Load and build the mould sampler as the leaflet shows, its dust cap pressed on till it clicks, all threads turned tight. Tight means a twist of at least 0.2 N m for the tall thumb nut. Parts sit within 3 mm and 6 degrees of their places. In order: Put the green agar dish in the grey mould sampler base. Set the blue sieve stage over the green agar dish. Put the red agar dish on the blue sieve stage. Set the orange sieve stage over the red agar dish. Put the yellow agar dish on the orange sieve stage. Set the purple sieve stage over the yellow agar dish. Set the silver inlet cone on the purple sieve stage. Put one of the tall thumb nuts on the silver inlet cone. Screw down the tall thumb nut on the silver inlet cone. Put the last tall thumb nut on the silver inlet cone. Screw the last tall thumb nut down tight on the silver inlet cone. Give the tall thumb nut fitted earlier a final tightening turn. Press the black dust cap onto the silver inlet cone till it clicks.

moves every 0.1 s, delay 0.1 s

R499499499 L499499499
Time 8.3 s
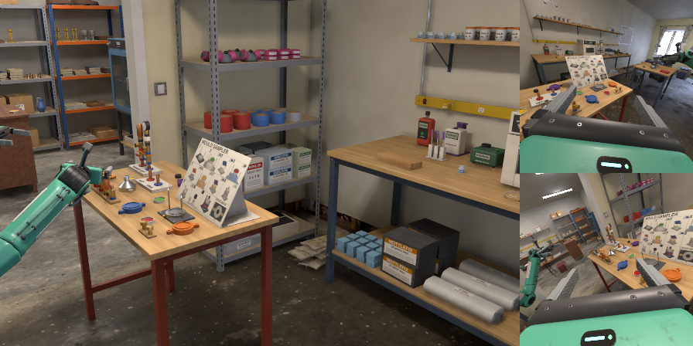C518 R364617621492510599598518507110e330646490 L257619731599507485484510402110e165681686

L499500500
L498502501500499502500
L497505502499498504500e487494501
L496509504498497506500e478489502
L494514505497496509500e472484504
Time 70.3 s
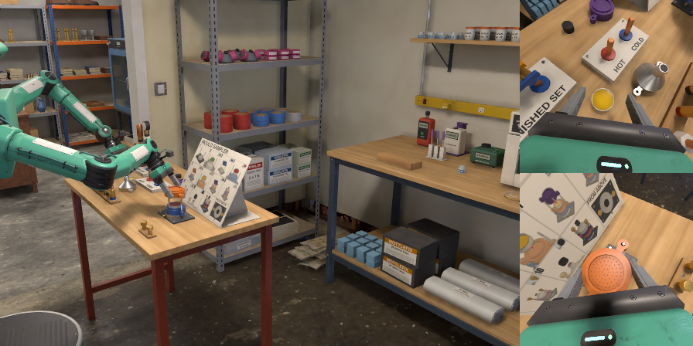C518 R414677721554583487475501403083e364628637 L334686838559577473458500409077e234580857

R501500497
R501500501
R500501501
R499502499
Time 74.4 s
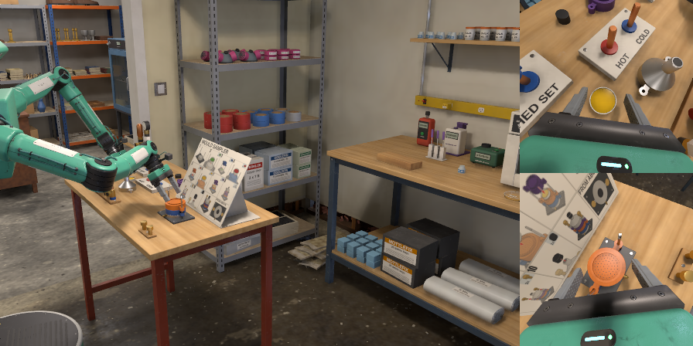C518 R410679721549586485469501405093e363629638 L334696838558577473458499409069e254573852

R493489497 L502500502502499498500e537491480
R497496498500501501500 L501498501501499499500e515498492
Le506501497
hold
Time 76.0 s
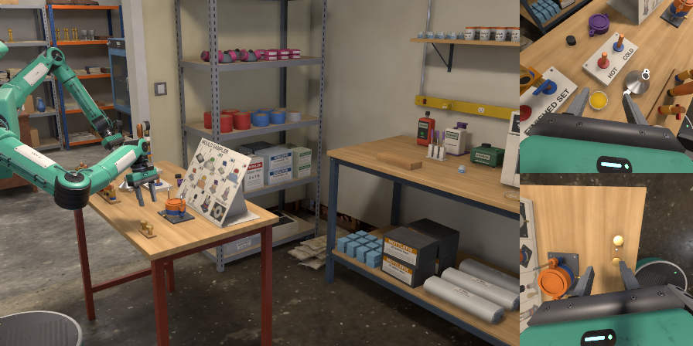C518 R391673679513599493430504429048e349629593 L328669835559576474459500409071e244546843

R482499457506512509500 L472463488500500501506e476465483
R487499468504509507500 L474466489e476470483
R491498480503505505500 L478471491e478476485
R496499492 L484481494
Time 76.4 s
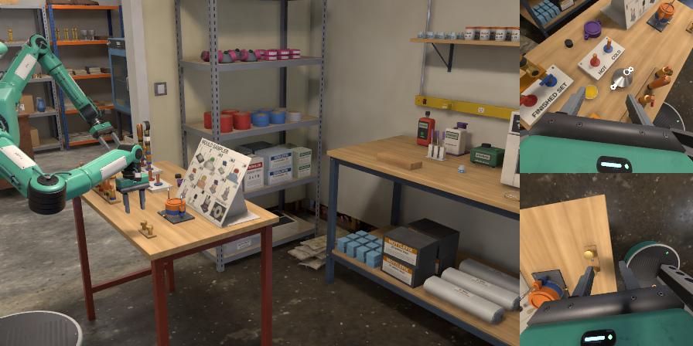C518 R384673663501600500419501441048e341626580 L317654830559577474459500409077e232533837

R499499498500501501500 L490488496
L495495498
L498498499
hold
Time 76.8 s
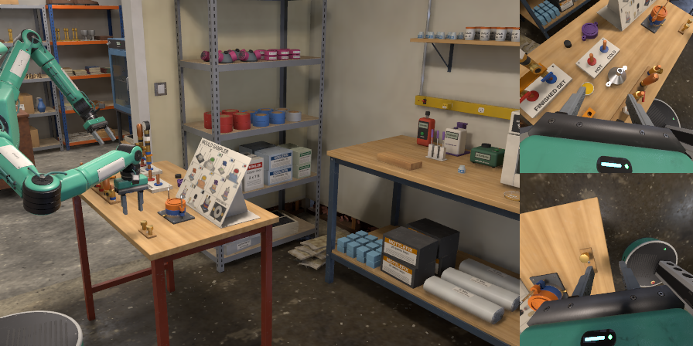C518 R384673662499600501419500442048e340625579 L314650829558577474459500409077e230530835

hold
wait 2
R499499500 L499500501
hold
R498499500
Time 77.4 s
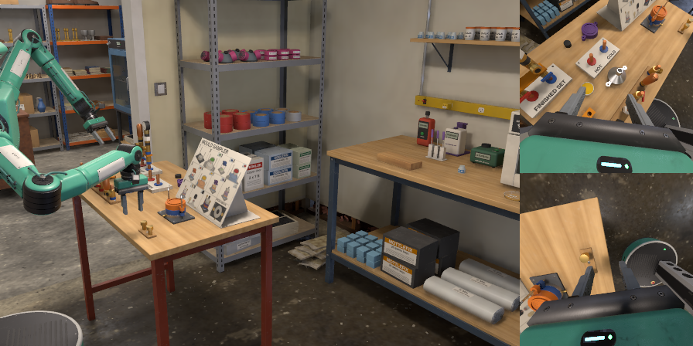C518 R384673662499600500419500442048e340625579 L314650829558577474459500409077e230530835

hold
hold
hold
L499498499
L499497498499501499500e496503503
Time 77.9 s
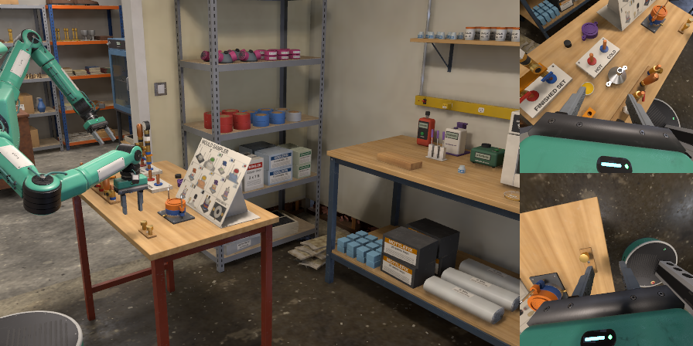C518 R383673662500600500419500442048e340625579 L314650829558577474459500409077e230531835

L499495498498501498500e491506506
R499499500 L498494498497501497500e487508507
L497492496495502496500e484510508
L497490495494503496500e480513510
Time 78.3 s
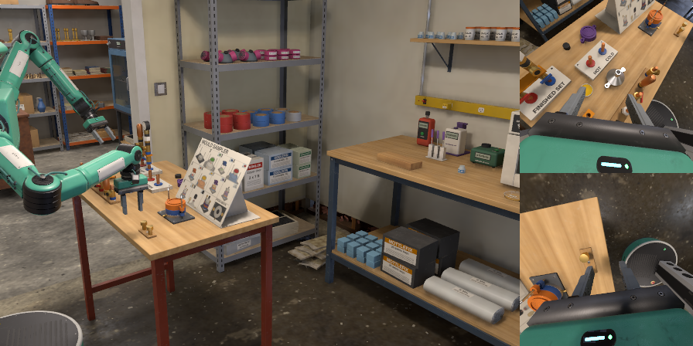C518 R383673662499600500419500442048e340625579 L314648829560575471458499409077e225532837

L496489494494504496500e477516512
L495490493493504496500e474520513
L493490493492505496500e472524514
L492491492492506497500e470528514
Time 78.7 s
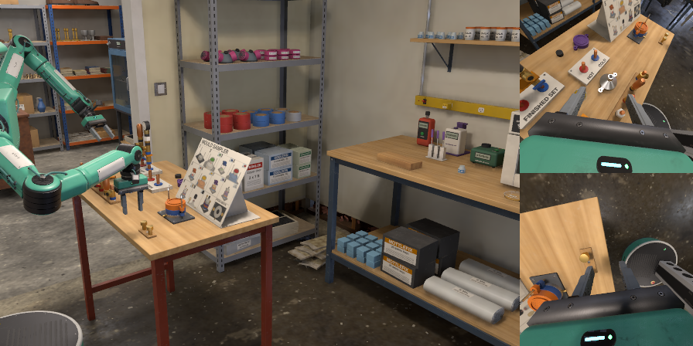C518 R383673662499600500419500442048e340625579 L313644826563568462453493412077e215538841

L491493492493506497500e470532514
L490496492494507498500e470537514
L490498492495507499500e472540513
L491502493497507500500e475545513
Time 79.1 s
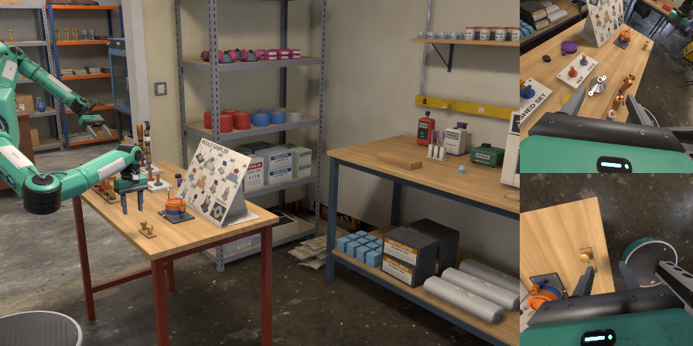C518 R383673662499600500419500442048e340625579 L310642823561560449445486418077e202552847

L492506494498506501500e478549512
L494509496500505503500e483552511
L497512498502504503500e488553509
L501513500504503503500e492552507
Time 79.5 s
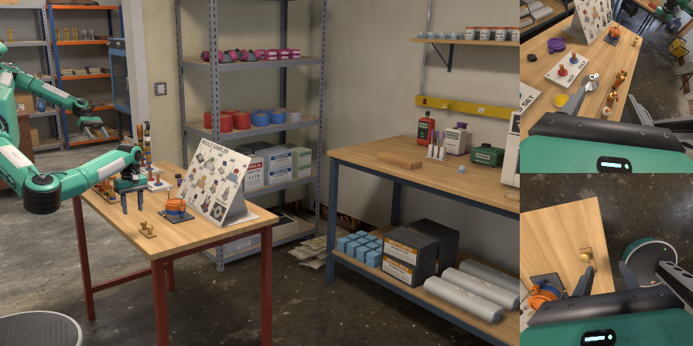C518 R383673662499600500419500442048e340625579 L307644821555559442438483424077e192572851

L504515502505501504500e498554506
L508514504506499504500e502553506
L512514506506497504500e507551504
L515514506507495503500e511553501
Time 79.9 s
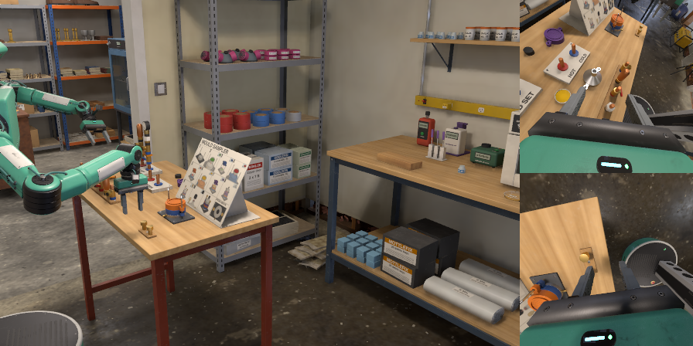C518 R383673662500600500419500442048e340625579 L310651822551567446438485423077e191598854

L519510507508494502500e514549500
L519510508508493502500
L521505509507492501500
L520503508506492501500e519534498
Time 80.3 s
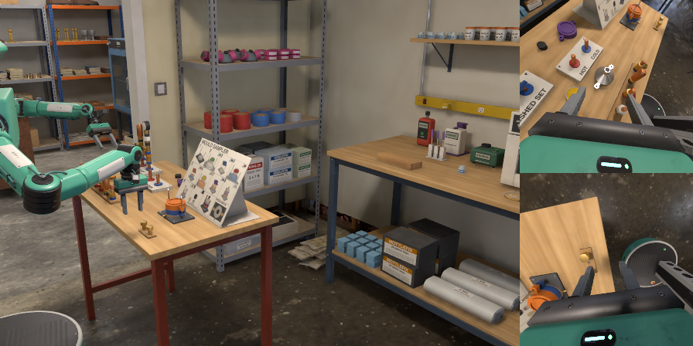C518 R383673662499600500419500442048e340625579 L317655825552573456444491418077e195612854

L518501507505492500500e518531497
L517500506505493500500e517525498
L514498505504494499500e515518498
L511498503503495499500e512515498
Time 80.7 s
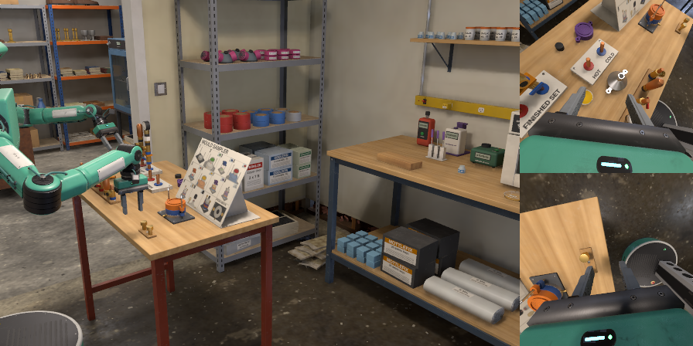C518 R383673662499600500419500442048e340625579 L326656828557576469454497411077e203625853

L507498502502496500500
L504499501
L501499500
hold
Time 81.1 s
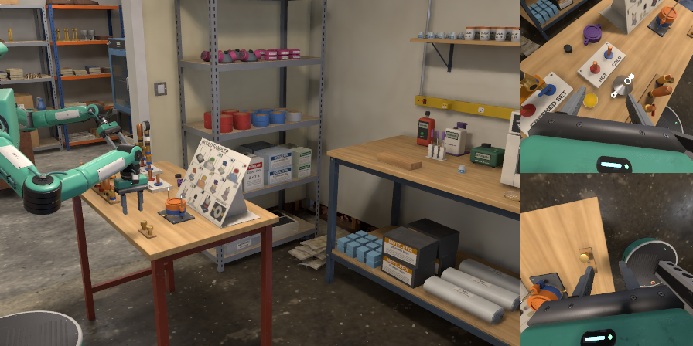C518 R383673662499600500419500442048e340625579 L329656829558577473458499409077e206627853

hold
L499500500
L499505501
L499511503
L500523507
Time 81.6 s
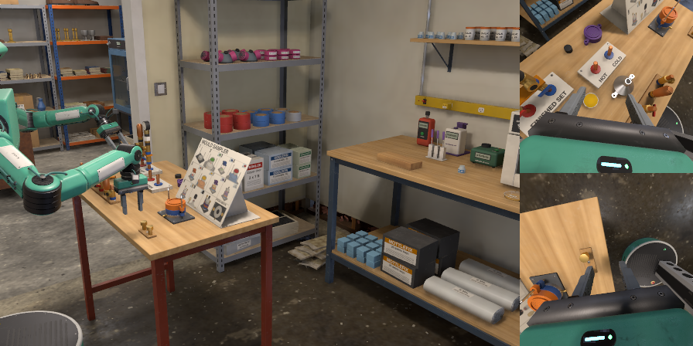C518 R383673662500600500419500442048e340625579 L330657830558577473458500409077e206628853

L501534511501500499500
L501542513
L501545514
L501543514
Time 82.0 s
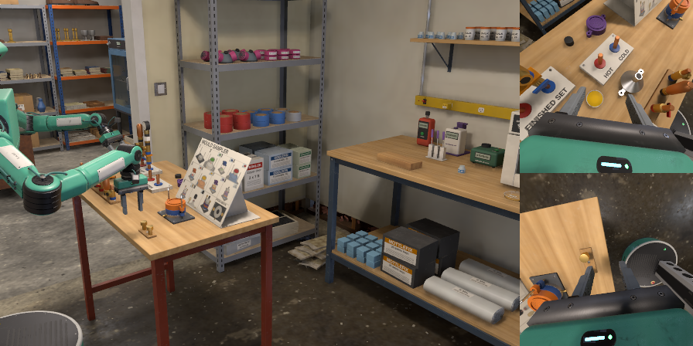C518 R383673662499600500419500442048e340625579 L330670834559577473458500409077e205632851

L500539512
L500528509
L500517505
hold
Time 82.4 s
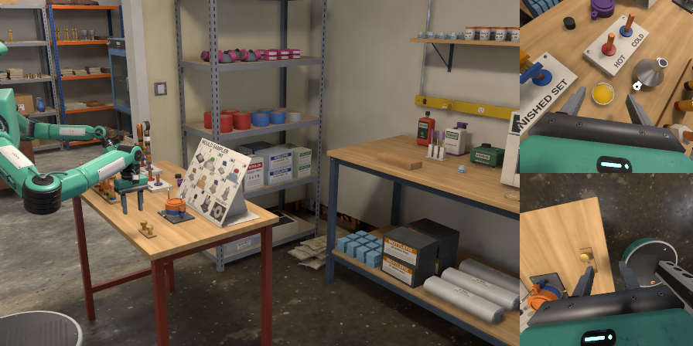C518 R383673662499600500419500442048e340625579 L331686839559576473458500409077e206638848

L499501500
hold
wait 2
L502502498
L505506497500500500495
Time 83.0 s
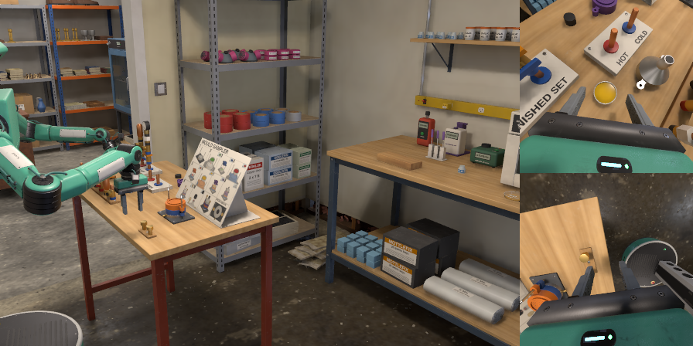C518 R383673662499600500419500442048e340625579 L331688840559576474459501409077e206639848

L508512495
L509516494
L507518495
L504516497
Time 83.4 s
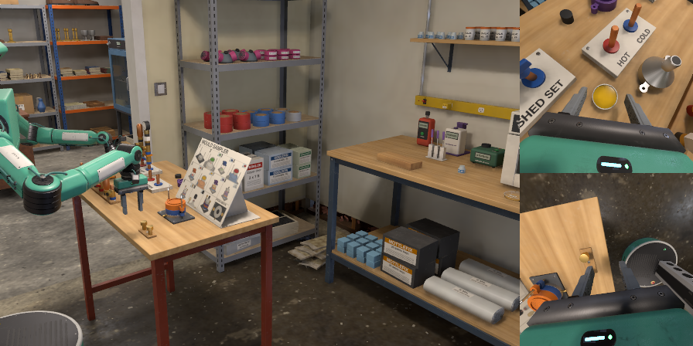C518 R383673662499600500419500442048e340625579 L335694838559577473458500409072e210645846

L502511499
L500506499500499500497
L499501499500499500497
L499500499500500500500
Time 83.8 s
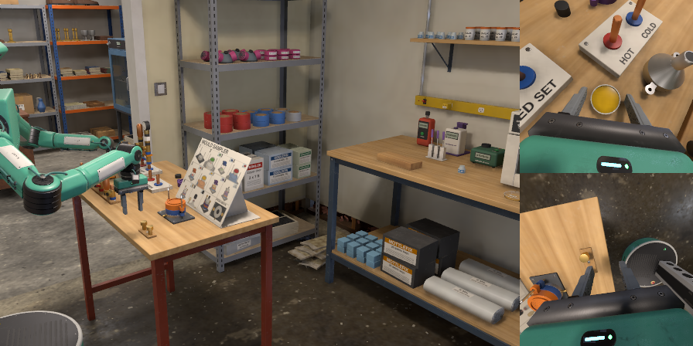C518 R383673662499600500419500442048e340625579 L336699838559576474459500409070e211647845

L499499500
L499499500500500500484
hold
hold
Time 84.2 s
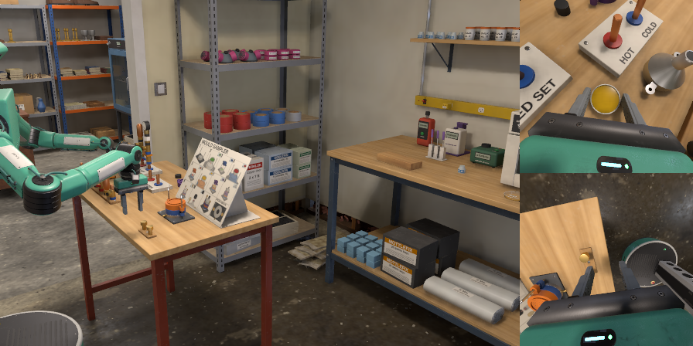C518 R383673662499600500419500442048e340625579 L336699838559577474459500409056e211647845

hold
L500495499500500500496
L501490496500501500500
L506482489500502500500
L512475481500503500500
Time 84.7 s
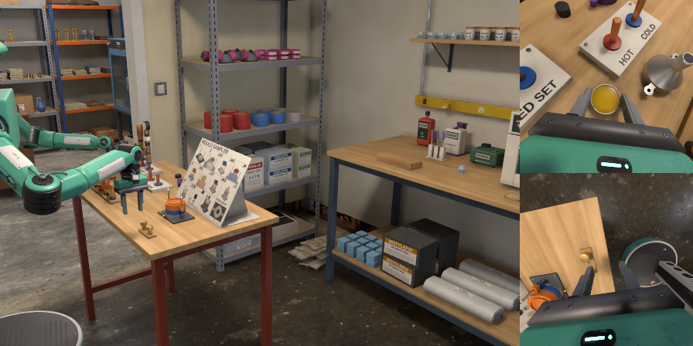C518 R383673662499600500419500442048e340625579 L336697837559577473459500409055e211646845

L518470472500505500500
L521469466500507500500
L519473469500506500500
L515479475500504500500
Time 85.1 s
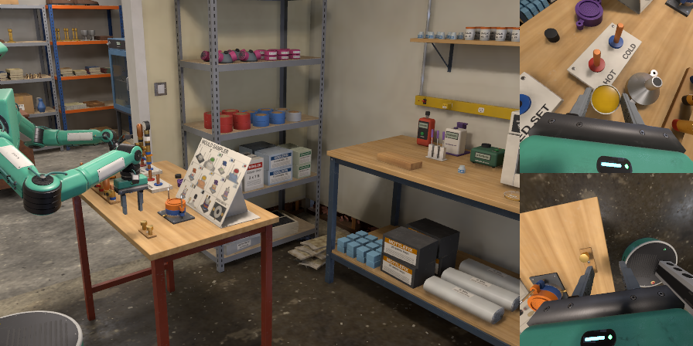C518 R383673662499600500419500442048e340625579 L344684825556577469451500413055e221647845

L513482478500504500500
L513481478500504500500
L518476472499505499500
L523470465499506499500
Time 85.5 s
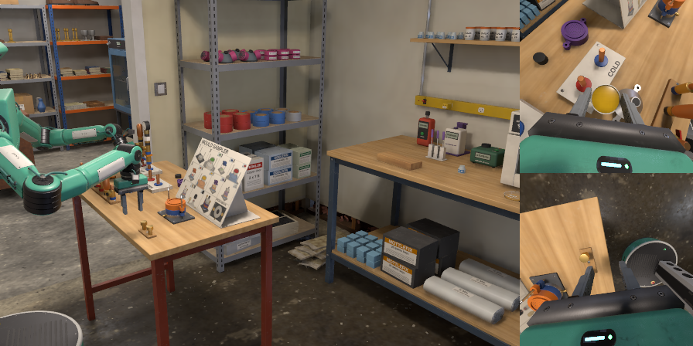C518 R383673662500600500419500442048e340625579 L350678817554577466447500415055e228648845

L525467460500507500500
L525466460500508500500
L525466461500508500500
L524468461500507500500e547498485
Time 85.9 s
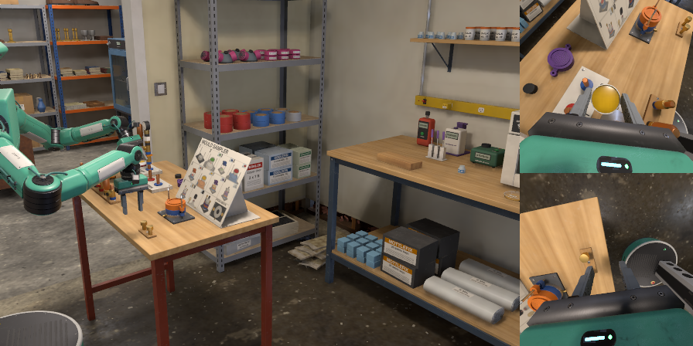C518 R384673662499600500419500442048e340625579 L361663799550577460437500422055e249648841

L525473460500507500500
L526481459500507499500
L527493457500507499500
L527503456500507500500
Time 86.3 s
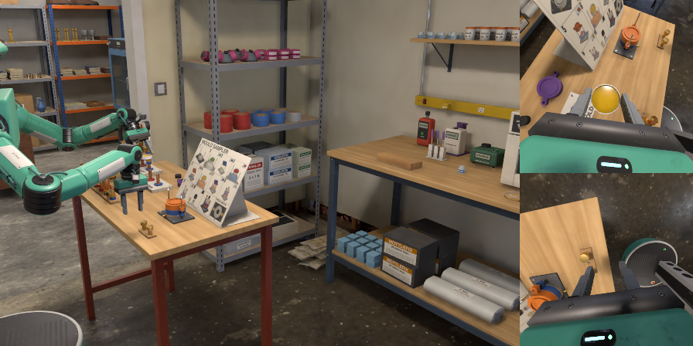C518 R383673662500600500419500442048e340625579 L371654784546577456431500428055e263647835

L528509455500507500500
L528511456500507499500
L523510464500505499500
L517507472500504500500
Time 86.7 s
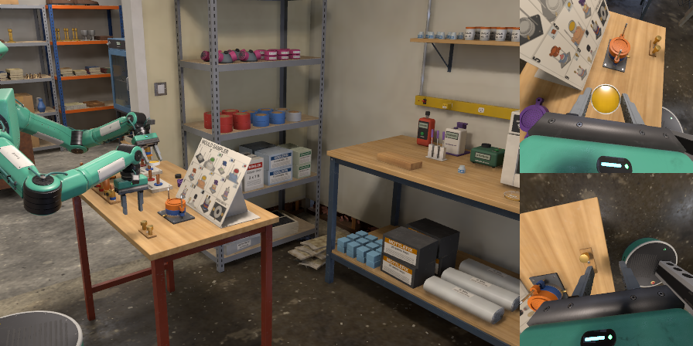C518 R384673662499600500419500442048e340625579 L383657765541577451423500436055e279647824

L514507477500504500500
L515507476499504499500e519502477
L520509468500505499500e524501471
L525511460500506500500e529497465
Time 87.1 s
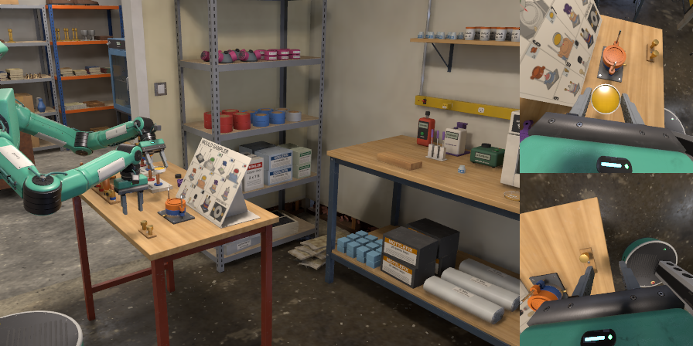C518 R383673662500600500419500442048e340625579 L391660753538577448419500441055e288648815

L526512459500506500500e531493463
L523510463500506500500e526492464
L516507473500504499500
L509504484500502499500
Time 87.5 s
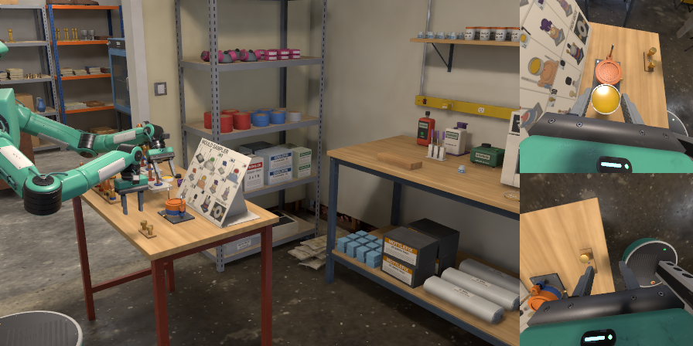C518 R384673662499600501419500442048e340625579 L402666736533577445414500449055e299645801

L504501493
hold
hold
L498499501
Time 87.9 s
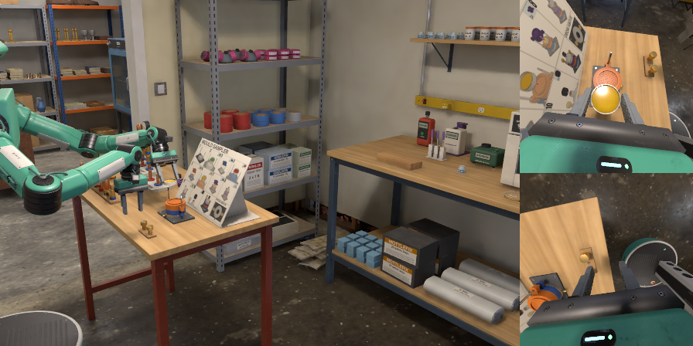C518 R384673662499600501419500442048e340625579 L405667732532577445413501450055e302644796

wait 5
L498498501
L498498502
hold
hold
L499499500
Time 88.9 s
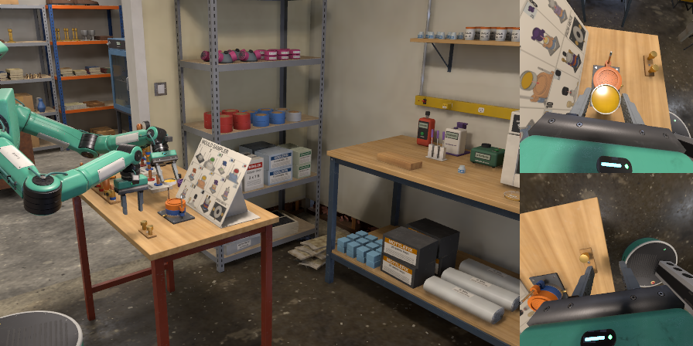C518 R384673662499600501419500442048e340625579 L405667732532577445413501450055e302645797

L499498500
L499493500
L499488498
L503485491
L507488484
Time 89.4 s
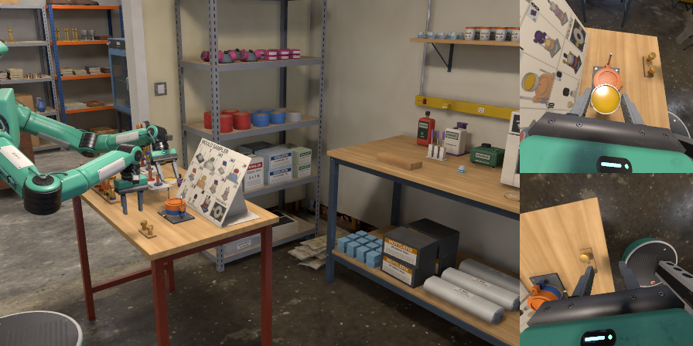C518 R384673662499600501419500442048e340625579 L405665732532577445413501450055e302643797

L510502478
L511518476500500500500
L509532479
L507537484
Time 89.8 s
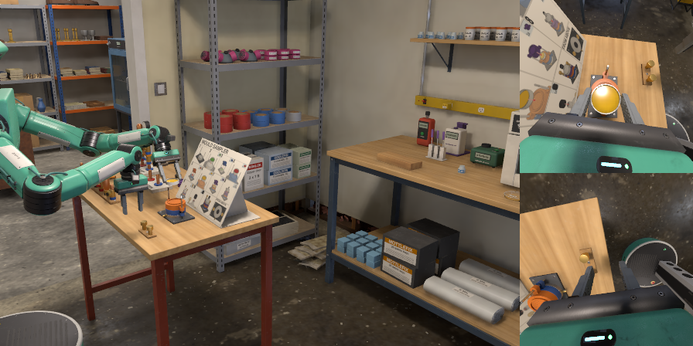C518 R384673662499600501419500442048e340625579 L410667722532577444413500450055e307642787

L504530489
L501519493
L499508498500500500500
hold
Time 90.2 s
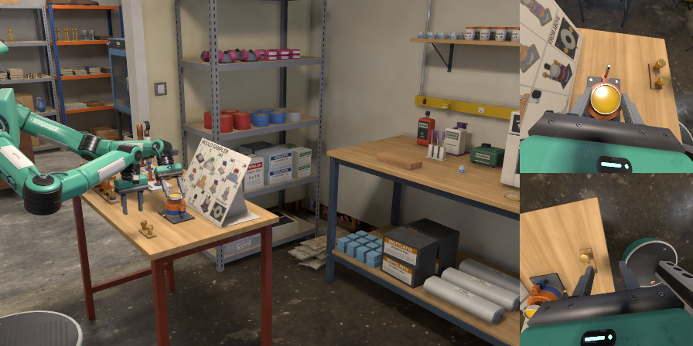C518 R384673662499600501419500442048e340625579 L412679718532577444413500450055e307644783

hold
hold
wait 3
L499501500
L499503500
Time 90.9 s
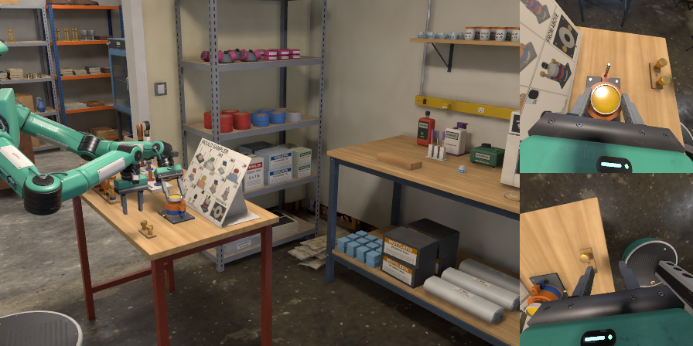C518 R384673662499600501419500442048e340625579 L412679718532577444413500450055e307644782

L499505501
L498505501
L498504501
L498502501
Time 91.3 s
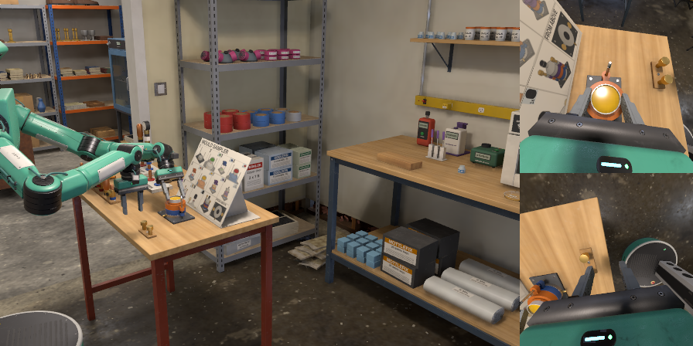C518 R384673662499600501419500442048e340625579 L412681718532577444413500450055e307645782

hold
hold
L499499500
hold
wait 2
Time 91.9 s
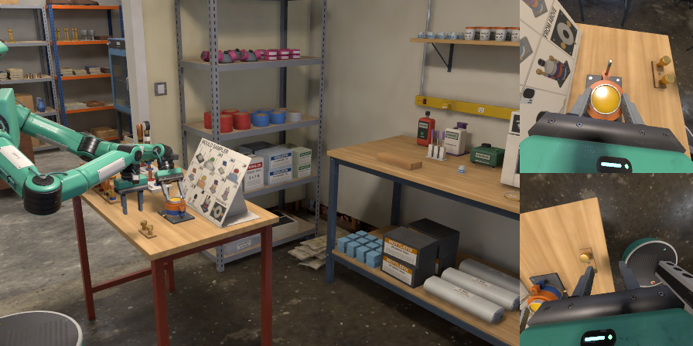C518 R384673662499600501419500442048e340625579 L412682718532577444413500450055e307645781

L498499501500500500510
L498499501500500500509
hold
hold
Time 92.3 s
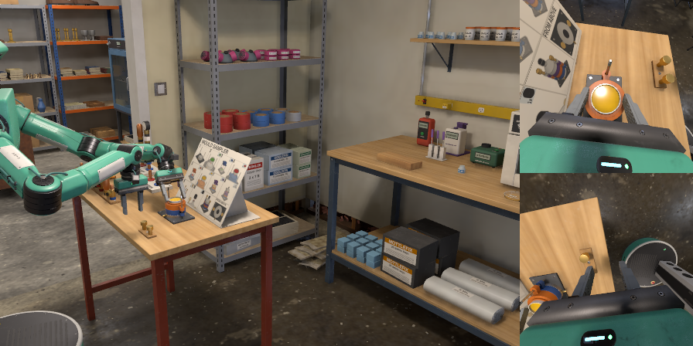C518 R384673662499600501419500442048e340625579 L412682718532577444413500450064e307645781

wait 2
L498496501
L497493503
L495487508500498500500
L493481514501496501503e497499512
L490478525502493501500e493501520
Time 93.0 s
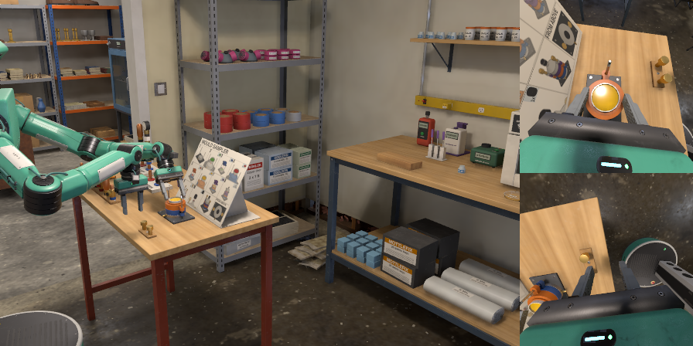C518 R384673662499600501419500442048e340625579 L412680719532577445414500450064e307645784

L487479534502491501508
L484484543502489502500
L483489548503489503505
L483492552503489503500
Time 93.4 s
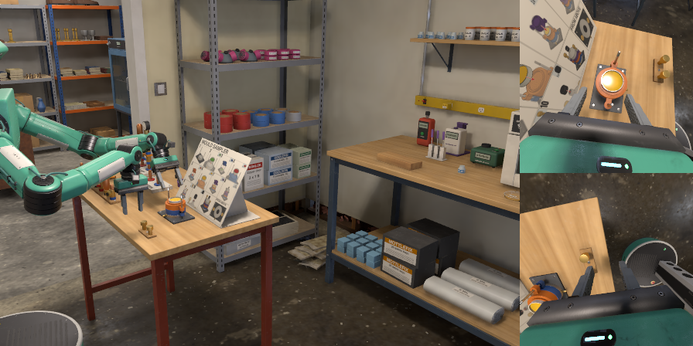C518 R384673662499600501419500442048e340625579 L407672732537579451421500439072e302646796

L483492553503488502505
L485495552502488502500e481502527
L489499552502488503505e484501522
L496505551502488503500e488499517
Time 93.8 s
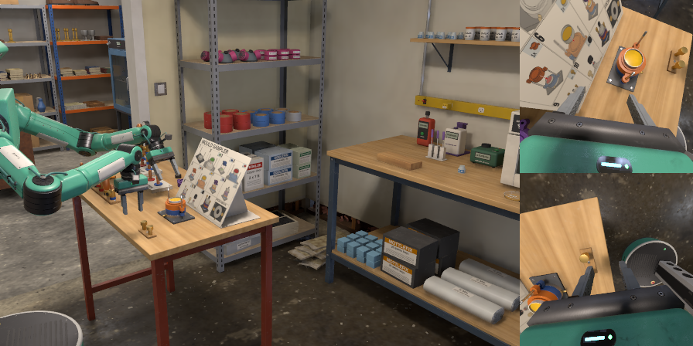C518 R384673662499600501419500442048e340625579 L401669754542582462432500426082e293646810

L502510552502488503505e492497513
L506514552502489503500
L508516551502489503505
L508517551502488503500
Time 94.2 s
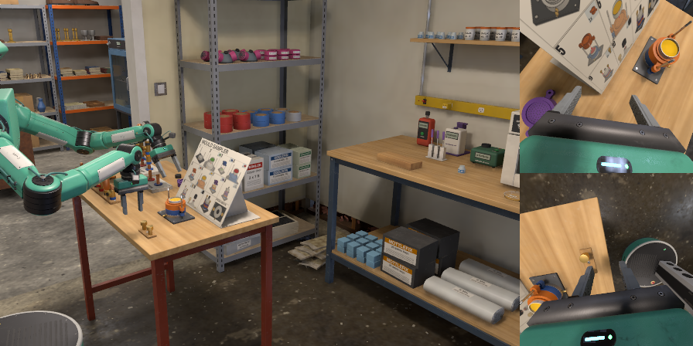C518 R384673662499600501419500442048e340625579 L402674779544586472448499415097e288645817

L508517551502488503505
L509517552502488503500
L508516551502488503504
L507514547502489502500
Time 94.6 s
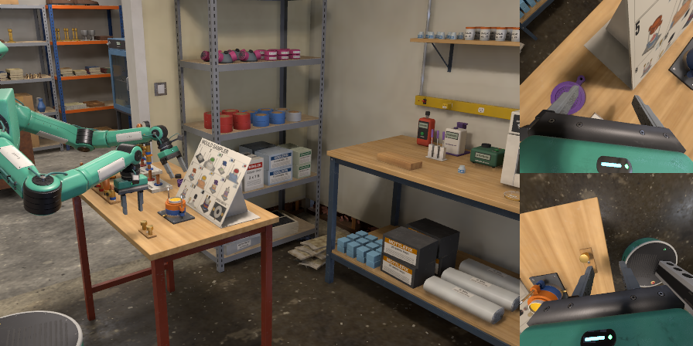C518 R384673662499600501419500442048e340625579 L406681798544588481461499408102e289643818

L506513541502491502500
L504510529501493502500
L502505518501495501500
L500501509
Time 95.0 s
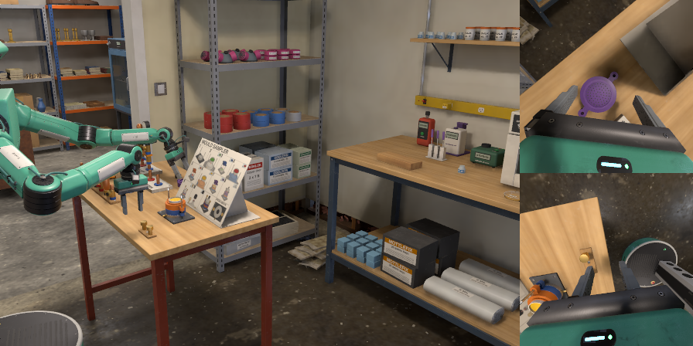C518 R384673662499600500419500442048e340625579 L409687815542590488474500403106e292639817

hold
hold
hold
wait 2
L500503500
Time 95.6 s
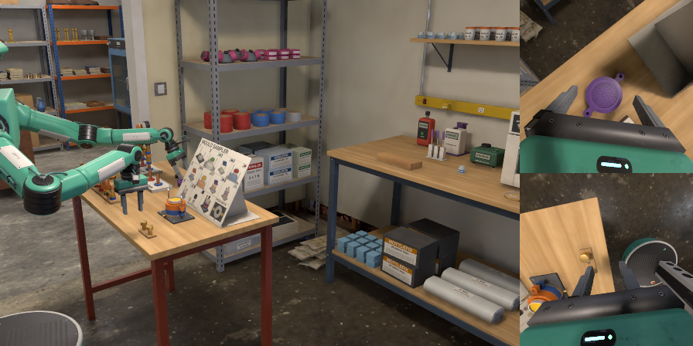C518 R384673662499600501419500442048e340625579 L410688817542590490476500403106e292639817

L501508500500501500494
L502515500
L502519500
L500520500
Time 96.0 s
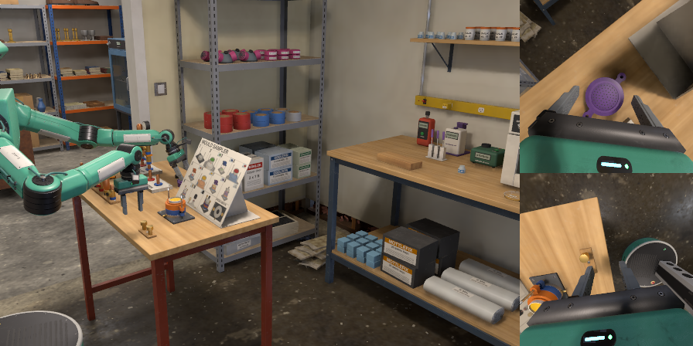C518 R383673662499600501419500442048e340625579 L411691817542590490475500403100e294639815

L499517500
L498512500
L498506500
L498502501
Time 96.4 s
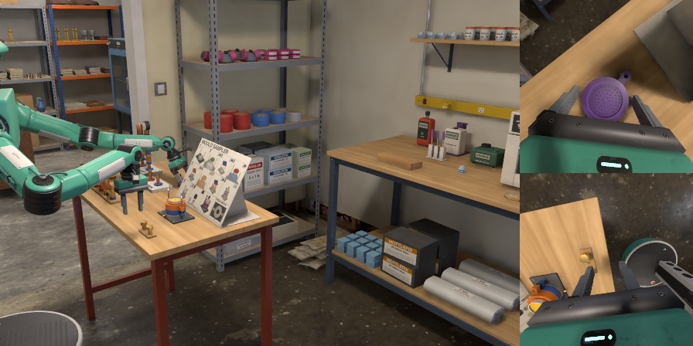C518 R384673662499600501419500442048e340625579 L411699817542590489475500403100e295641812

hold
hold
L499498500500500499475
hold
